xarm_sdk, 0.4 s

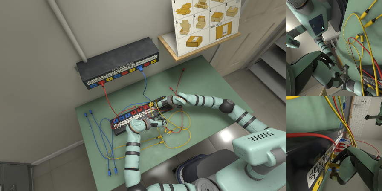R 696 169 866, 74 15 -66, -14 99 7, 0, tips 8 28 90, 16 45 93, 6 38 53. L 548 219 970, 56 -66 -50, 77 64 0, 13, tips 14 -21 91, 15 -57 92, 5 -37 63. Base. Camera 319 417 1806, 43 -18 -88, -43 -90 -3
right.set_servo_cartesian([695.6, 168.6, 865.5, 173.6, 48.4, -176.8])
right.set_gripper_position(4)
right.move_thumb(8.2, 28.3, 90.1)
right.move_index(15.6, 44.7, 92.8)
right.move_middle(5.8, 37.9, 52.7)
left.set_servo_cartesian([548.5, 218.9, 970.0, 179.6, 60.1, 129.7])
left.set_gripper_position(136)
left.move_thumb(14.1, -21.4, 90.5)
left.move_index(14.6, -56.9, 91.8)
left.move_middle(5.1, -36.9, 62.9)
base.move(0.0, 0.0, 0.0)

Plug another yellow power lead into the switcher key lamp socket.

right.set_servo_cartesian([695.8, 166.2, 861.0, 174.3, 48.9, -176.2])
right.set_gripper_position(112)
right.move_thumb(15.1, 22.1, 91.1)
right.move_index(14.5, 56.7, 91.4)
right.move_middle(4.8, 36.4, 62.4)
left.set_servo_cartesian([548.3, 218.9, 969.6, 179.4, 60.1, 129.5])
left.set_gripper_position(142)
left.move_thumb(13.7, -21.2, 90.4)
left.move_index(14.4, -56.4, 91.8)
left.move_middle(5.0, -37.0, 63.6)
base.move(-0.2, 0.0, 0.0)
